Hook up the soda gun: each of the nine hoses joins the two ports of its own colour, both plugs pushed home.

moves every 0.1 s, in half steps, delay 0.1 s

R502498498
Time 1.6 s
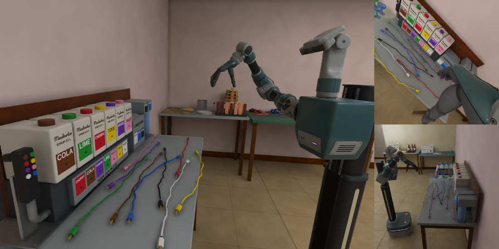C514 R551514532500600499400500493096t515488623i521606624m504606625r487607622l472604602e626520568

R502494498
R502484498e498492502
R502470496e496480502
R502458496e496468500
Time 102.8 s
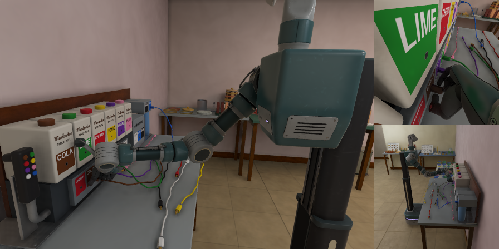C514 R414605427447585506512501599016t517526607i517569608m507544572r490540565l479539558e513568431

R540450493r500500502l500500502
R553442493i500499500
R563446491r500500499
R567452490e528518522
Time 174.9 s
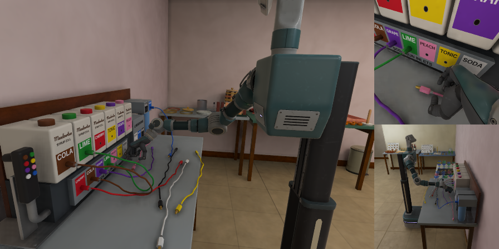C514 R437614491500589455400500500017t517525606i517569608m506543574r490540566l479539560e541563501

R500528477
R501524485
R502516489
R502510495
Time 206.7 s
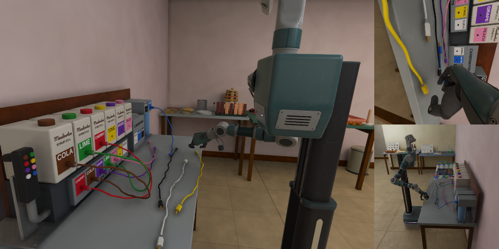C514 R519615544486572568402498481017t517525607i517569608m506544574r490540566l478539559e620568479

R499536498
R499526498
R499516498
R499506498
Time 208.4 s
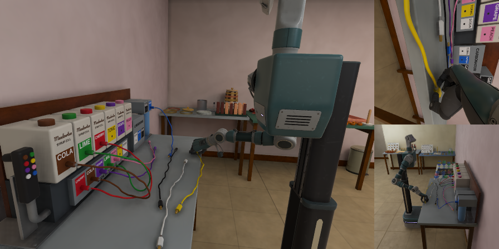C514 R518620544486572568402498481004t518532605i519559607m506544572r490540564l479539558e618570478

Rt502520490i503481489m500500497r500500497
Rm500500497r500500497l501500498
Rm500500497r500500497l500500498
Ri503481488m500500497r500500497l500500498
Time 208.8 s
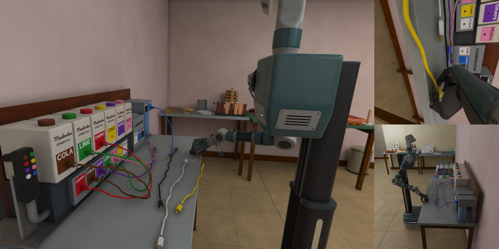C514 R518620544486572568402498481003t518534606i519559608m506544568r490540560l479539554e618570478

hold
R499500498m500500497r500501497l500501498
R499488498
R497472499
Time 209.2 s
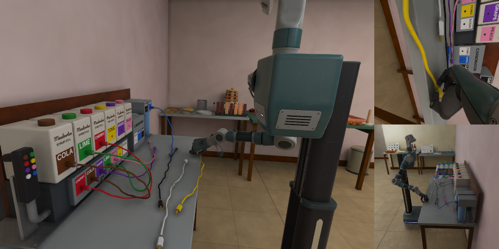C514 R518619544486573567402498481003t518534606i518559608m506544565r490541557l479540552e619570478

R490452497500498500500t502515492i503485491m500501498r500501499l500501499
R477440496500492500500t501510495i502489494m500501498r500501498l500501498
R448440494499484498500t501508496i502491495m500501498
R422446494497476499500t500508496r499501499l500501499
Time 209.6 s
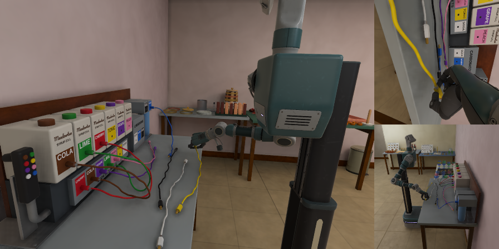C514 R510607543480573566404499473004t518533606i519559608m506545562r490542555l478541550e618566485

R409452492497472499500r499502500e453466589
R408454490497470499500t500509495i501490494e446462587
R408454489497470499500t500508496i501491495r500501500e440454588
R408454490498470501500t500510495i502489494
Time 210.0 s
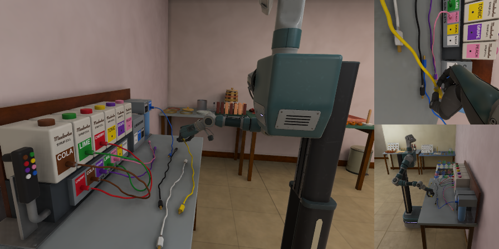C514 R492598541469574559411499455004t518533606i518559608m506545562r490543555l478542550e606558504

R408454490498470501500t501512494i503487493
R411458485497470499500t501514492i503486491
R420470471497468499500t501516491i502484490e428460547
R429484455496466500500t502518489i499483488
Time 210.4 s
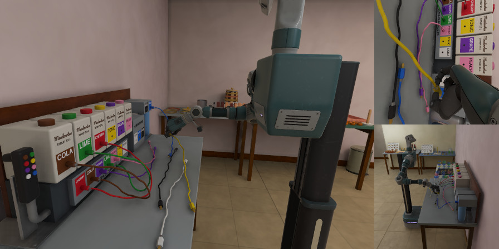C514 R472590538457576550423499436003t518533606i520558608m506545562r490543555l478542550e590547519

R439500438496464501500t503519489i503482488
R447510428496464501500t502519489
R451516423496464500500
R449514423497464499500
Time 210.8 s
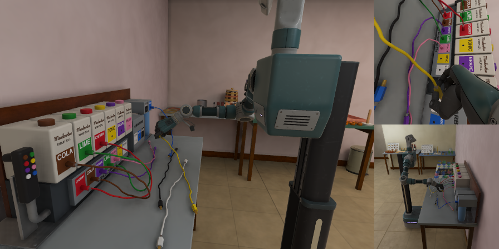C514 R459592523446577535443497418003t519534606i518558608m506545562r490543555l478542550e578549519

R449516423497464499500
R448516426496464500500
R448514426496464500500t501517491i504483489
R448516428497464499500t500512493i503487492
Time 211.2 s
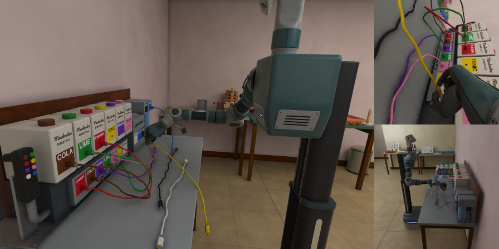C514 R447596506440578517467495406003t519534606i518558608m506545562r490543555l478542550e562556513

R441522435498468501500t499508496i502491495r500500499
R435528442498474501500t499507496
R437532458499482498500
R445532474500492500500t500510495i502489493r500500501
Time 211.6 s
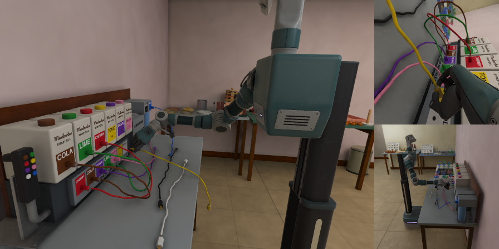C514 R433603494438578504487494401003t518533606i519559608m506545562r490543555l478542550e543560504

R460524485500496500500t500512494i502487492
R475516490t500511494i502488493
R490506495t500509495i502490494
R499502496t500507496i502491495
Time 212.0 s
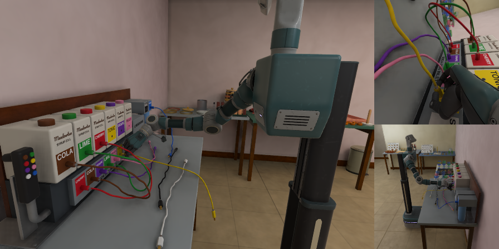C514 R426607492438578502489494401003t518534606i518559608m506545562r490543556l478542550e535560499

hold
hold
hold
hold
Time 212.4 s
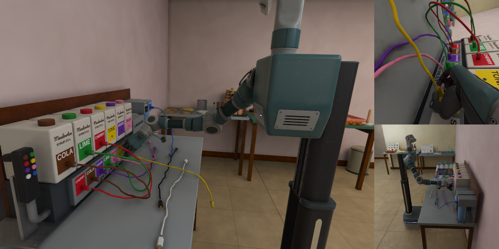C514 R426607492438578503489494401004t518533606i519559608m506545562r490543556l478542550e535560499

R504496499
hold
hold
hold
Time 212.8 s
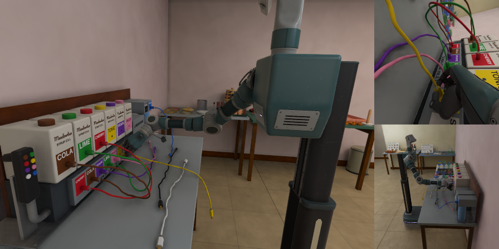C514 R426607492438578503489494401004t518533606i519559608m506545562r490543556l478542550e535560499

hold
hold
R499498498
R495498498
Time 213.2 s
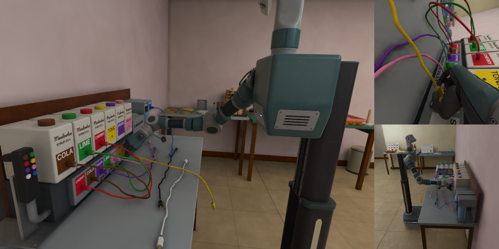C514 R426607492438578503489494401004t518533606i519559608m506545562r490543556l478542550e535560499

R492496497499498503500
R492498497
R490498497500500500500
R490496497501500502500
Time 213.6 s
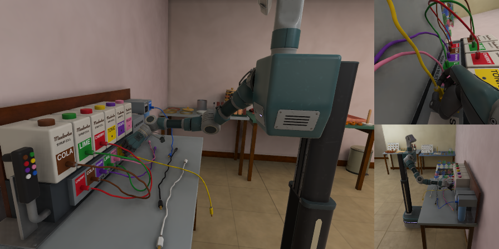C514 R423607492437578502489494401004t518533606i519559608m506545562r490543556l478542550e532559498

R493496498501500508500
R494494502502502516500t499508496i502489494
R493494503503502520500t499510495i502488493
R491494504503502525500t499512494i502486492
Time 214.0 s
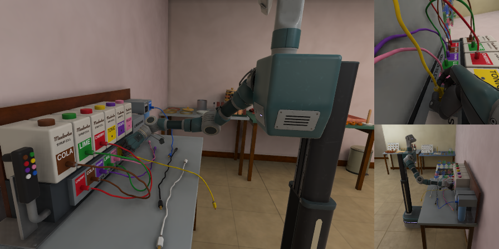C514 R422606492430572503490494401004t518533606i519559608m506545562r490543556l478542550e534561497

R490494502504502526500t500515492i502484490
R493494503504502522500t500517490i503482488
Rt500518489i503481487
hold
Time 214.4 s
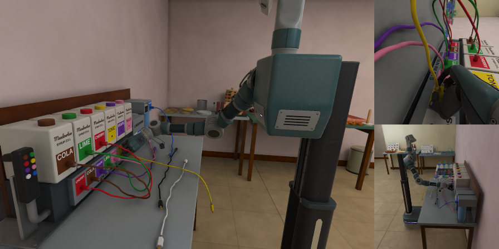C514 R421606492421562505490495401004t519534606i519559608m506545562r490543556l478542550e537564495

R501498497500500500500
Rt500518490
R502498499
hold
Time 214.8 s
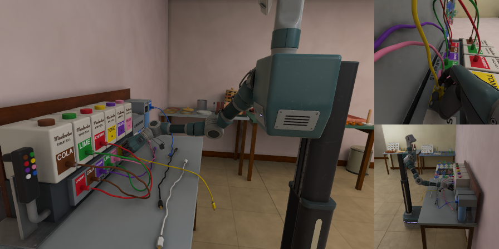C514 R421606492422562504490495401003t519534606i518559608m506545562r490543556l478542550e537564496

hold
hold
hold
hold
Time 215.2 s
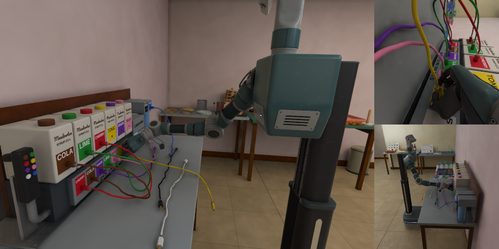C514 R421606492422562504490495401003t519534606i518559608m506545562r490543556l478542550e537564496

R496496501
R492496501501502502500
R486496503
R482496505500502504500
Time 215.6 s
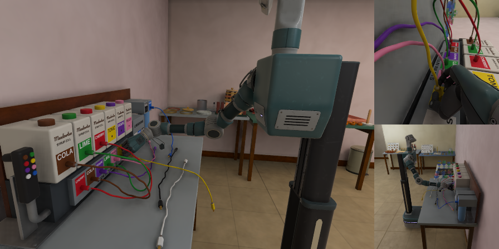C514 R421607492422562505490495401003t519534605i518559607m506545562r490543556l478542550e536564495

R479494506
R479492508t499517492
Rt500517492i504481488
hold
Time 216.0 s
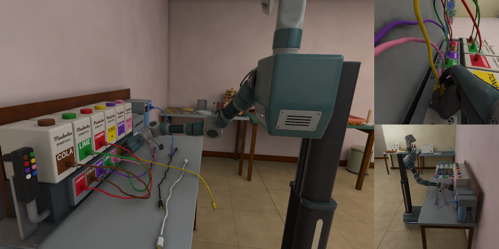C514 R420607493421561504490494401002t520535603i518560608m506545562r490543556l478542550e535564494

hold
R478486509
R475484512
R476484509
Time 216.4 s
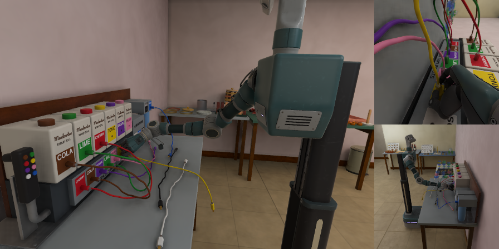C514 R418606493421561504490494401002t521536603i518561608m506545562r490543556l478542550e533563494

hold
hold
R483488506501504502500
R481488505
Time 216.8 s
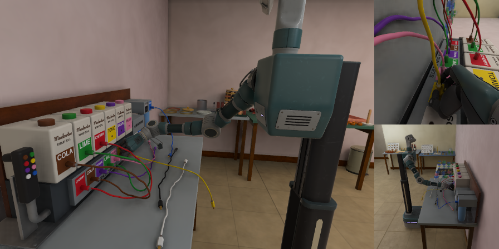C514 R418606493421561504490494401002t521536603i518561608m506545562r490543556l478542550e533563494

R478490504
R476490505
hold
R479490506
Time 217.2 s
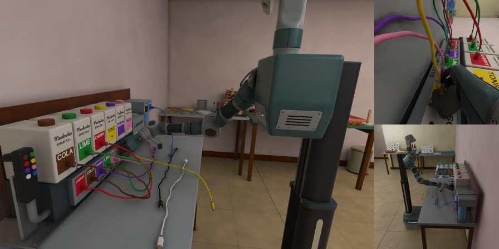C514 R418606493421561504490494401002t521536602i518561608m506545562r490543556l478542550e532563494

hold
hold
hold
hold
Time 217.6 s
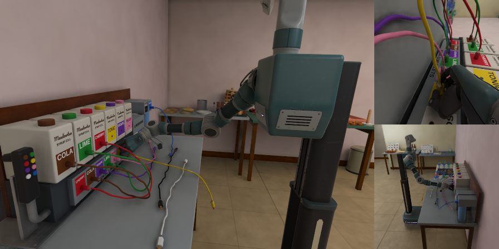C514 R418606493421561504490494401002t521536602i518561608m506545562r490543556l478542550e532563494

hold
hold
hold
hold
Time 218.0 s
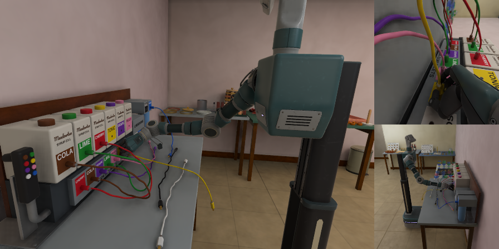C514 R418606493421561504490494401002t521536602i518561608m506545562r490543556l478542550e532563494

hold
hold
hold
hold
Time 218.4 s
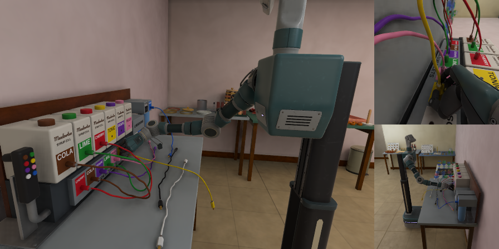C514 R418606493421561504490494401002t521536602i518561608m506545562r490543556l478542550e532563494

hold
hold
hold
hold
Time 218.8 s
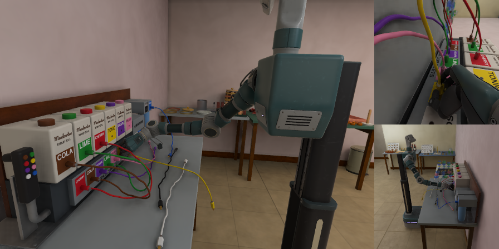C514 R418606493421561504490494401002t521536602i518561608m506545562r490543556l478542550e532563494

hold
hold
R492492501t499513495i503482489
R503494497t499505498i501492496
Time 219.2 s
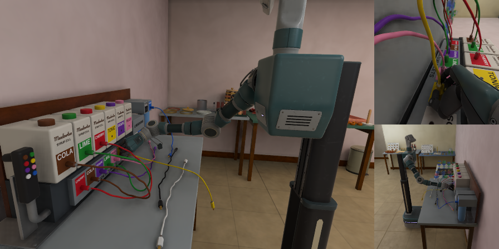C514 R418606493421561505490495401002t521536602i519561609m506545562r490543556l478542550e533563494

R505496496t500500499i499500500
R507494495t500499500i499501500
R523480493t500498500i500502499
R545466494499502498500t500497501i500502499
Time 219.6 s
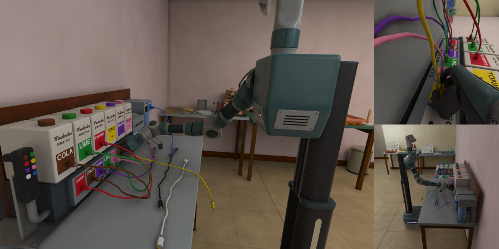C514 R420605493421561505489494401005t521534603i518563609m506545562r490543556l478542550e537564496

R566458494493508494500t500496500i500504499m500500501
R578458496485516489500t498489502i499509500m500499505r500500503l500500503
R575466495479520485500t497492502m500499506r500498506l500498503
R564474494478522483500t496493502m500500506r500496505l501498506e566488532
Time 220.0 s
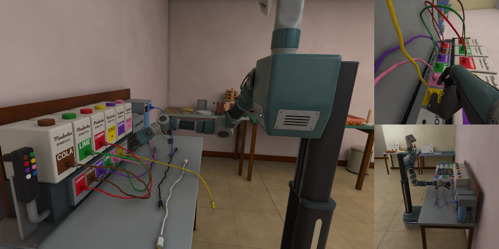C514 R437596492428569507476484404018t519524605i517572608m506544567r490542560l478541553e554565504

R558478495478524483500m500500506r500498505l501499503e559484531
R558478495478524481500m500500505r500499505l501498503
R561478496478522481500m500499504r500501503l501499503
R561478496478522481500r500500502
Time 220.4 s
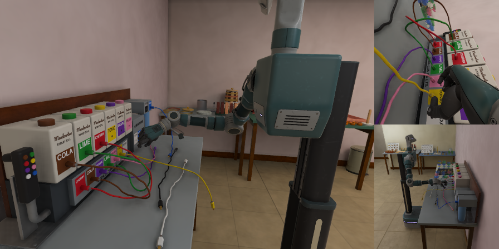C514 R449592492438578507459475412021t517522606i517572608m506544573r490540565l479539557e568561510

R561478496478524481500t500500501m500500501
R561478496478524481500l500500501
R559480498478524483500l500500501
R559480498478524483500
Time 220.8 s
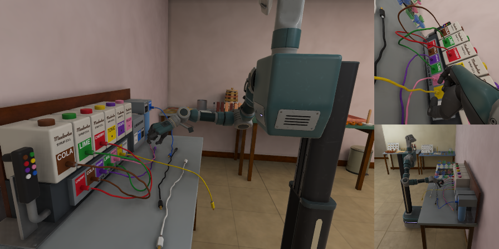C514 R464588491452588502438468428021t517522607i517572608m506544574r490540566l479539559e580555515

R561478496478524481500
R561478496478522481500
R561482496478522481500
R561486496478524481500
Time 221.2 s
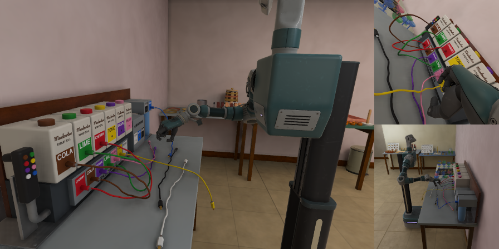C514 R476584491463593495424467444021t517522607i517572608m506544574r490540566l479539559e592548517

R564496494478524481500
R567506491478524481500
R568512489478524481500
R570516488479522480500
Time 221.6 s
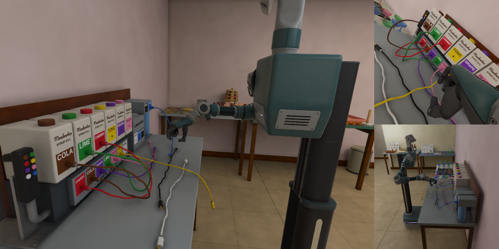C514 R491585489475595484411471465021t517522607i517572608m506544574r490540566l479539559e605548513

R570518486479522480500
R568518487478524481500
R568518489478524483500
R570518488478522483500
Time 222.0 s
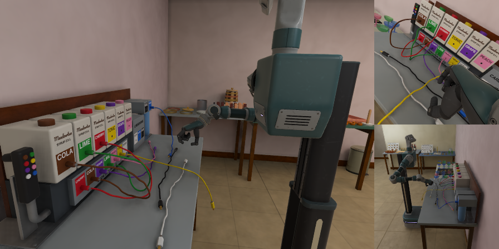C514 R507588487484595472403479486021t517522607i517572608m506544574r490540566l479539559e619549504

R570518488478522481500
R568518489479522480500e554500445
R568518489479524480500e548520426
R568518489478524481500e543532411
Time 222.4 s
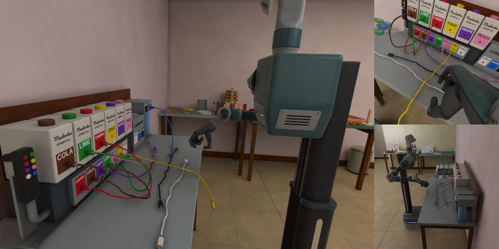C514 R522592484491591459400493505021t517522607i517572608m506544574r490540566l479539559e631550490

R568520489478522481500e534532405
R568522489478522481500e525530404
R562536489478522481500e518524414
R553556488480520482500e514512437
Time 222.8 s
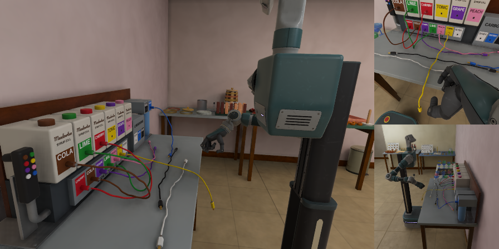C514 R537598481495583445403509523021t517522607i517572608m506544574r490540566l479539559e638556469

R531580492485516484500
R510600494489512489500
R499608496490510491500
R496608495493510492500
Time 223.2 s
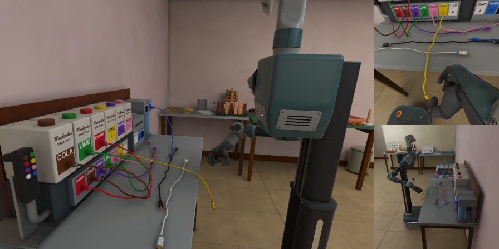C514 R542621480496577436408521532021t517522607i517572608m506544574r490540566l479539559e636561463

R496608495493510492500
R497604493493508492500
R498592494495506493500e471528503
R499574496496506495500e475522503
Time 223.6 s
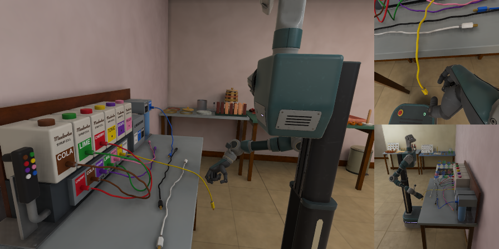C514 R542640478496574433411527535021t517522607i517572608m506544574r490540566l479539559e629568462

R499554498497506497500e479516502
R499536498499504496500e485512499
R499518498
hold
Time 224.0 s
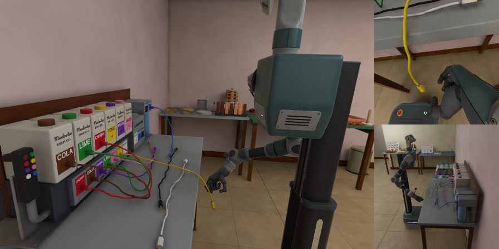C514 R542649478496573431412530537021t517522607i517572608m506544574r490540566l479539559e625571462

hold
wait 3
R497502499
hold
hold
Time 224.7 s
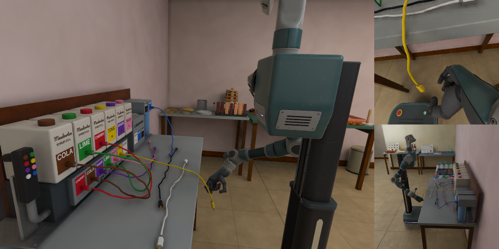C514 R541649478496573431412530538021t517522607i517572608m506544574r490540566l479539559e625571462

hold
R493506488503500503500t500501499i500498499
R488514475507498508500t500506499i501494498m500500499r500500499l500500499e502500495
R482522460509496512500t500501499i500498499m499500500r500501500l500500501e503498497
R480526454511496511500t500505499i500495499m500500498r500500499l500500499e502498495
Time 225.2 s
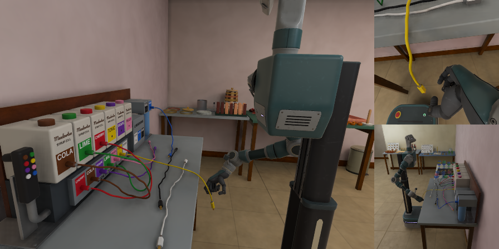C514 R540651475493575434411525537016t517525606i517569607m506544574r490540565l479539559e625571460

R483520455507498508500t500499501i500501501m500500501r500500501l500500501e502498499
R486510463t500501500i500498500m500500501r499500500l501500500e503498497
R489504472501500502500t500498501i500502501r500500501l500500501e500502494
R492502479
